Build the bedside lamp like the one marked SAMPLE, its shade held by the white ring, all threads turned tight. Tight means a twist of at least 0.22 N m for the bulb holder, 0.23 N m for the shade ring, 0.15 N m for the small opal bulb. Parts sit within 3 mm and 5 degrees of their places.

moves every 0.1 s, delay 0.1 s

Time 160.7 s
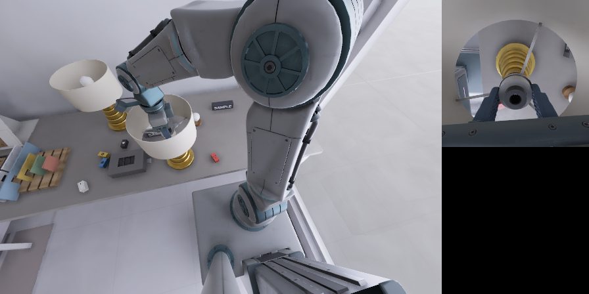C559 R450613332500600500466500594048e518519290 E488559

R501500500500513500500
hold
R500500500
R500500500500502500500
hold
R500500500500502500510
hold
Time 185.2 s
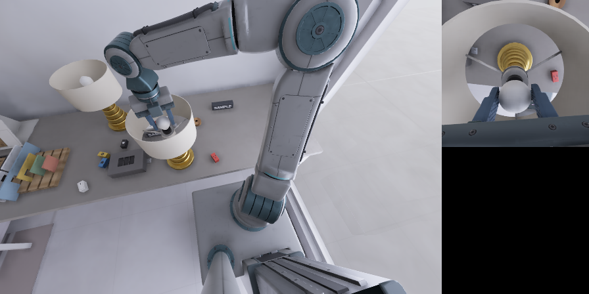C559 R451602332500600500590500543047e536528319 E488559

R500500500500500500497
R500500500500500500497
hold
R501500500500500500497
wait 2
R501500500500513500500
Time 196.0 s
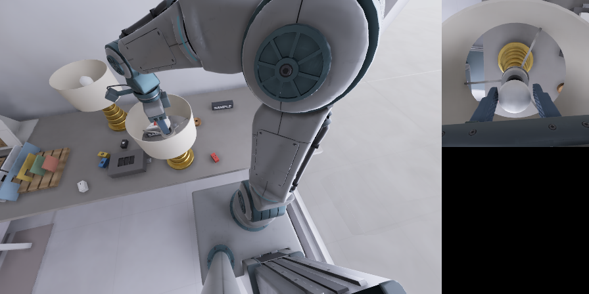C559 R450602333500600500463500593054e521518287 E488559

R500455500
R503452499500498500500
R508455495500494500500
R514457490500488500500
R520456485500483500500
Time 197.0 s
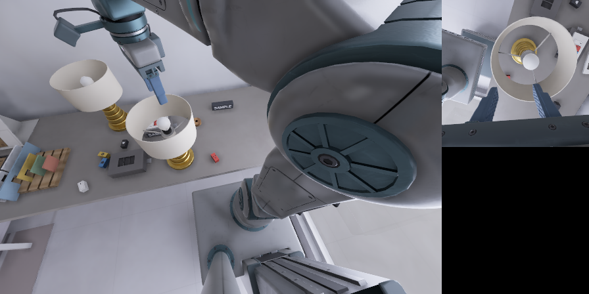C559 R460564326500600500438500578054e524517267 E488559

hold
hold
hold
hold
hold
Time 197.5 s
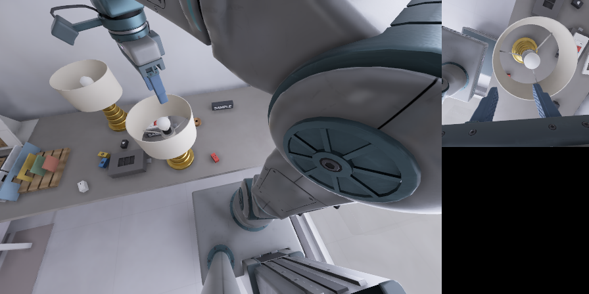C559 R460563325500600500437500578054e524517267 E488559

hold
hold
hold
hold
hold
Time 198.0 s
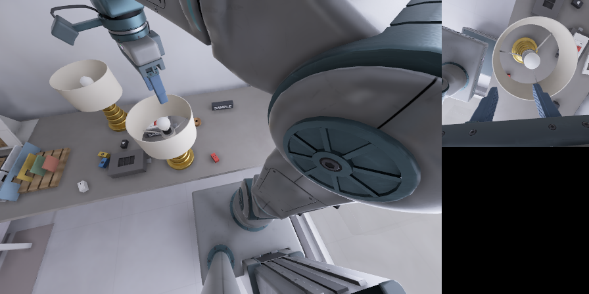C559 R460563325500600500437500578054e524517267 E488559

done
